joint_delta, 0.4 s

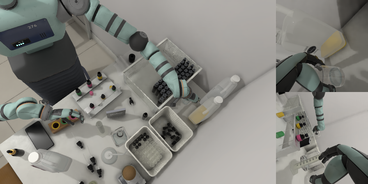R joints 35 32 -41 121 34 -47 10, 482 14 117, 56 31 -76, 27 81 53, 42, tips 13 12 104, 20 66 105, 5 67 105. L joints 60 51 -32 41 47 -80 64, 628 576 49, -24 25 -94, -72 -69 0, 49, tips 13 -7 105, 20 -68 106, 6 -69 105. Torso joints 186. Base. Camera 741 94 928, -29 27 -92, 50 86 9

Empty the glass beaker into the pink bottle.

R500500500500500500500501t500499500m500500500 L499501501502501498501483t500486499i500503500m500506499 B500500500
